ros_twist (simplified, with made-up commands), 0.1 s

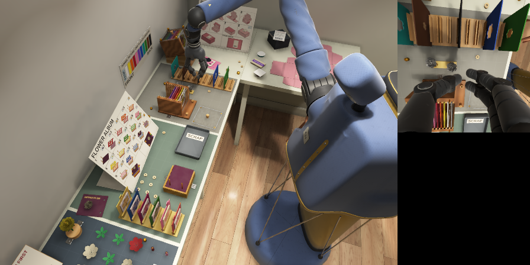R 594 -598 151, -7 3 -100, -94 33 8, 7, tips 0 -16 177, 15 14 178, -15 14 178. Base. Camera 626 655 1204, -2 -62 -78, -100 3 1

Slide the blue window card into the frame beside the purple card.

twist: {linear: {x: -0.178, y: -0.136, z: -0.009}, angular: {x: 0.00, y: 0.05, z: 0.00}}
gripper: {position: 0.007}
thumb: {thumb_x: 0.000, thumb_y: 0.000, thumb_z: 0.000}
index: {index_x: 0.000, index_y: 0.000, index_z: 0.000}
middle: {middle_x: 0.000, middle_y: 0.000, middle_z: 0.000}
cmd_vel: {linear: {x: 0.000, y: 0.000}, angular: {z: 0.00}}
